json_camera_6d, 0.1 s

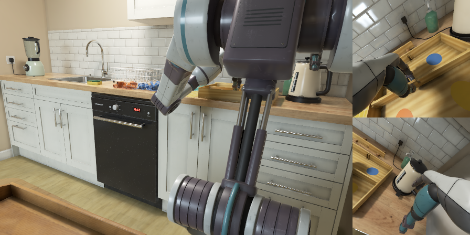R 653 -239 1079, -3 97 25, 48 -21 85, 119, tips 21 -14 152, 30 130 154, 6 130 155. L 353 -172 1353, 1 97 23, -48 21 -85, 9, tips 21 -43 153, 30 -72 154, 7 -72 154. Base. Camera 1128, 3 -97 -25
{"right": {"position": [0.653, -0.239, 1.079], "rotation": [-0.878, -0.144, 0.457, 0.478, -0.209, 0.853], "gripper": 0.119, "thumb": [0.021, -0.014, 0.152], "index": [0.030, 0.130, 0.154], "middle": [0.006, 0.130, 0.155]}, "left": {"position": [0.353, -0.172, 1.353], "rotation": [0.878, 0.098, -0.469, -0.479, 0.206, -0.853], "gripper": 0.009, "thumb": [0.021, -0.043, 0.153], "index": [0.030, -0.072, 0.154], "middle": [0.007, -0.072, 0.154]}, "base": [0.000, 0.000, 0.000]}

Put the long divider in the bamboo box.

{"right": {"position": [0.653, -0.239, 1.079], "rotation": [-0.878, -0.144, 0.457, 0.478, -0.209, 0.853], "gripper": 0.119, "thumb": [0.021, -0.014, 0.152], "index": [0.030, 0.130, 0.154], "middle": [0.006, 0.130, 0.155]}, "left": {"position": [0.354, -0.186, 1.349], "rotation": [0.878, 0.098, -0.469, -0.479, 0.206, -0.853], "gripper": 0.029, "thumb": [0.021, -0.032, 0.153], "index": [0.030, -0.084, 0.154], "middle": [0.007, -0.083, 0.154]}, "base": [0.000, 0.000, 0.000]}
